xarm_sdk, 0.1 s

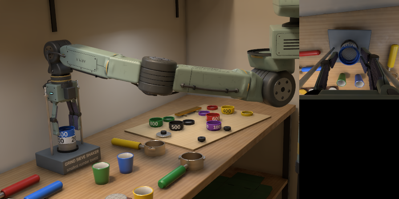R 860 78 126, 0 1 -100, -44 -90 -1, 64. Base. Camera 278 1260 509, 24 -94 -23, -97 -23 -5
arm.set_servo_cartesian([859.6, 78.0, 126.0, -179.6, 0.0, -26.0])
arm.set_gripper_position(450)
base.move(0.0, 0.0, 0.0)

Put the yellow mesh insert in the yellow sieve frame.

arm.set_servo_cartesian([844.7, 85.3, 132.9, -179.6, -0.1, -26.0])
base.move(-0.2, -0.1, 0.0)
